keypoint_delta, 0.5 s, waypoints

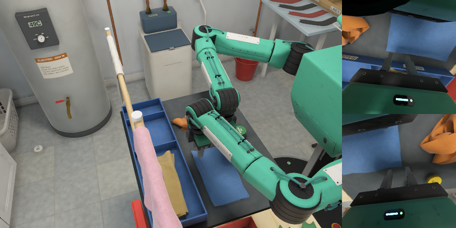R 162 853 695, 0 100 1, -30 -1 95, 38. L 65 844 633, 0 100 2, 29 1 -96, 37. Base. Camera 923, -3 71 70, 100 5 0

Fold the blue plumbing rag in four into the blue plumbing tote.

R500540499500500499500501499 L489545533499500501499500501 B500500500
